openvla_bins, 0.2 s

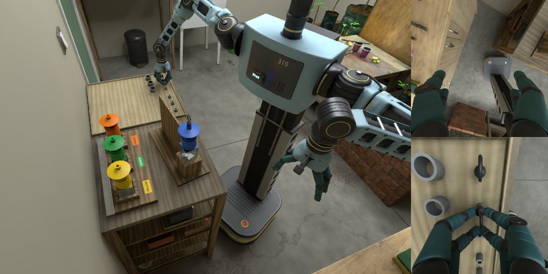R -245 -325 1439, -5 67 74, 93 -24 29, 10, tips 19 -12 130, 19 14 131, -19 5 130, -19 -5 130. L 257 110 672, -5 67 74, -71 -54 45, 112, tips 19 66 131, 19 -66 131, -19 -66 131, -19 66 131. Base. Camera 1708, 5 -67 -74

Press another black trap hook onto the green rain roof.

127 125 110 128 128 128 0 128 128 128 128 128 128 128 128 128 128 128 128 128 128 128 128 128 128 255 128 128 128 128 128 128 128 128 128 128 128 128 128 128 128
